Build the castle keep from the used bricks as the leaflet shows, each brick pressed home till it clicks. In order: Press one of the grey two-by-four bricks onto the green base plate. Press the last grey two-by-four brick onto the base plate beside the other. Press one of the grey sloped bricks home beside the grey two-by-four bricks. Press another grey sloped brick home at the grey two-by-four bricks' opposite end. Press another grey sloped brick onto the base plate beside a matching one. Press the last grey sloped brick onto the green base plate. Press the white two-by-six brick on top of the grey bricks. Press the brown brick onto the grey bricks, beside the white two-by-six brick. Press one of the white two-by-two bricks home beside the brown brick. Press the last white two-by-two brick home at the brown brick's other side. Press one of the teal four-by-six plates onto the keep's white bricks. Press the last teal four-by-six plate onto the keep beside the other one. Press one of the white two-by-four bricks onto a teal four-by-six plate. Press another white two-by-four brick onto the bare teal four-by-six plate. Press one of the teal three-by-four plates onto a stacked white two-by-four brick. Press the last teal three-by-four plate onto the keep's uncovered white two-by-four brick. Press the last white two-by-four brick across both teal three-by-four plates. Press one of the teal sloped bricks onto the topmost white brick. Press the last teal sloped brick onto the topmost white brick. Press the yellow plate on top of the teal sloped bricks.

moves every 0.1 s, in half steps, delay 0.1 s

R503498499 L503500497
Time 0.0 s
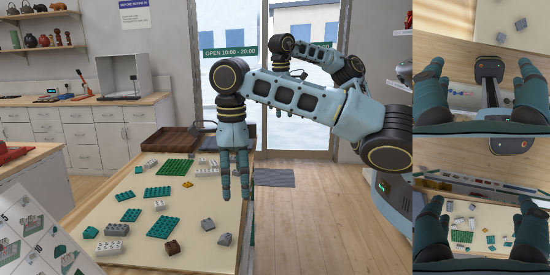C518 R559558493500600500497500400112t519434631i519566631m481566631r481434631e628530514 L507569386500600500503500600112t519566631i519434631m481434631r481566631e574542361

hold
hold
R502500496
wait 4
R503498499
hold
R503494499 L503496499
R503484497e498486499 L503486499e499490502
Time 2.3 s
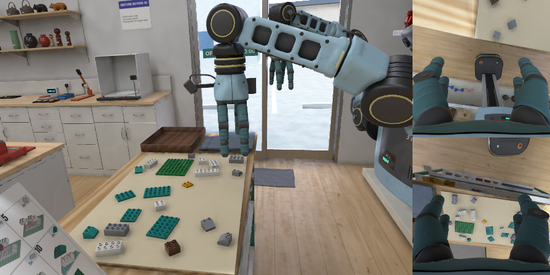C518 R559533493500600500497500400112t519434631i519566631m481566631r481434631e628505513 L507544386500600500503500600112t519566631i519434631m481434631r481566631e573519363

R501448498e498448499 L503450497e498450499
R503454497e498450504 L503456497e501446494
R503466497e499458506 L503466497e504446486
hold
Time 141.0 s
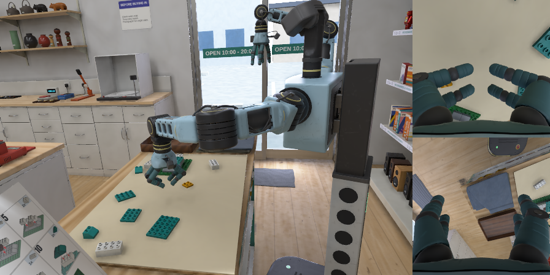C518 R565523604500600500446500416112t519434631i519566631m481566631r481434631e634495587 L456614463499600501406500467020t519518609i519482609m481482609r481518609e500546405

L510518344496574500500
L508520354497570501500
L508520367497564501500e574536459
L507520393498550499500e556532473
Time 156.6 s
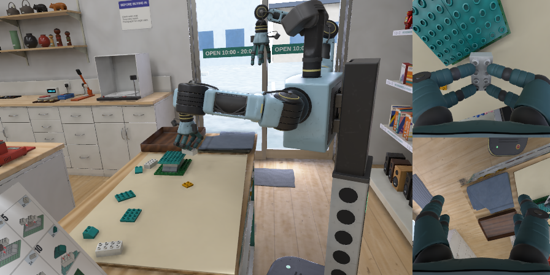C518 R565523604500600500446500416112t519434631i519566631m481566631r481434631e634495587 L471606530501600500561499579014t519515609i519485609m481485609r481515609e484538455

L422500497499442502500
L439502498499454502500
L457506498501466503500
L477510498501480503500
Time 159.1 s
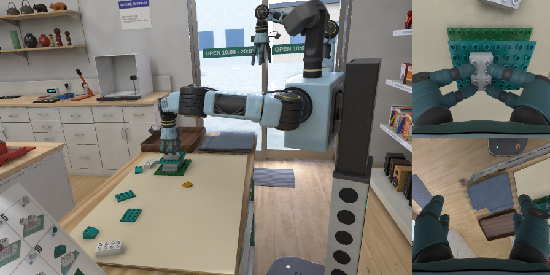C518 R565523604500600500446500416112t519434631i519566631m481566631r481434631e634495587 L454611530499600501520500598014t519515608i519485608m481485608r481515608e485541461

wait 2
L502512496
L501500498t500496498i500507497m500506497r500494497
L501498498t500499499i500502499m500502499r500498499
L501496498t500501500i500499500m500499500r500501500
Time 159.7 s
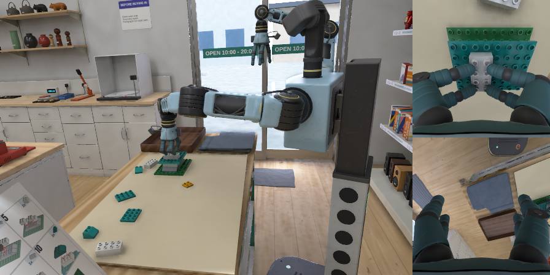C518 R565523604500600500446500416112t519434631i519566631m481566631r481434631e634495587 L454611530499600500520500598014t519515608i519484608m481485608r481515608e485541461

L501494498t500503500i500497500m500497500r500503500
L501492498t500505500i500495500m500495500r500505500
L501490498t500505500m500496500
L502488496t500504501m500497501r500503501
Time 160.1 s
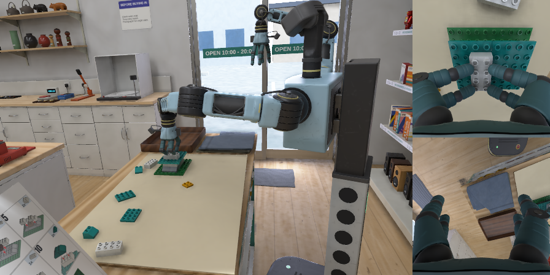C518 R565523604500600500446500416112t519434631i519566631m481566631r481434631e634495587 L453610530499600500520500598019t519517608i519482608m481482608r481518608e485541461

L503490497m500498501r500502501
Li500499501
hold
hold
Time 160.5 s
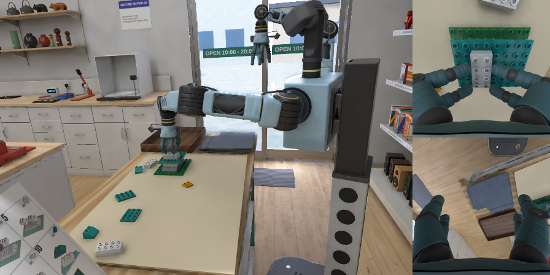C518 R565523604500600500446500416112t519434631i519566631m481566631r481434631e634495587 L454609530499600500520500598026t519521609i519479608m481479609r481521608e485540461

L497492479500492500500t500495500i500505500m500505500r500496500
L490484454500482500500
L482486419500466500500t500499500i500501500m500501500r500500501
L476492390500454500500t500498499i500503499m500503499r500497499
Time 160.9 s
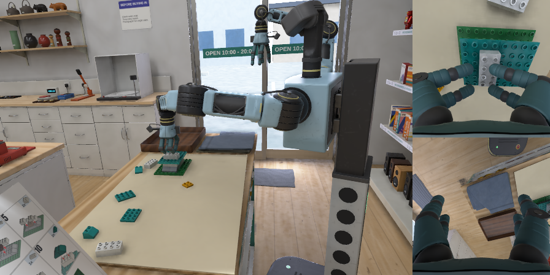C518 R565523604500600500446500416112t519434631i519566631m481566631r481434631e634495587 L453607525499600500514500599018t519517609i519483609m481483609r481518609e484539458

L471500368501444498500t500499500i500501500m500500501r500500501
L469504356501438498500t500497499i500504499m500503499r500497499
L469508352499436497500t500496498i500506497m500506497r500494497e519504392
L468508349498434499500t500500501i500500501m500501500r500499500e525506397
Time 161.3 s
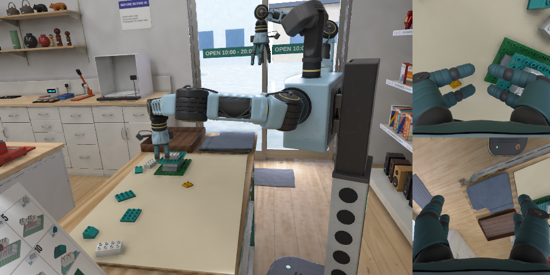C518 R565523604500600500446500416112t519434631i519566631m481566631r481434631e634495587 L447607503499600501480499598015t519516608i519485608m481484608r481517609e485539439

L468508349498434499500t500501501i500498501m500499501e532510402
L468508349498434499500e535514410
L469510347498434499500
L467510346498434499500
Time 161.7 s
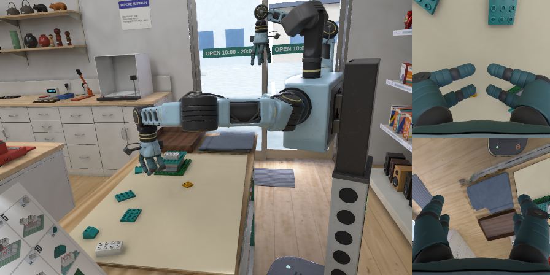C518 R565523604500600500446500416112t519434631i519566631m481566631r481434631e634495587 L441609477499600501444499583015t519516609i519484609m481485609r481516609e490540421

L467512346498434499500
L467512348498434499500
L468514349498434499500
L469516347498434499500
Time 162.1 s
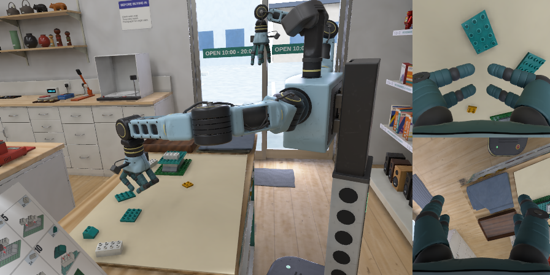C518 R565523603500600500446500416112t519434631i519566631m481566631r481434631e634495587 L435611450500600501416500554016t519516609i519484609m481484609r481516609e497545408

L469518347497434501500
L468518349497434501500
L470516359497438501500
L473516373497444501500
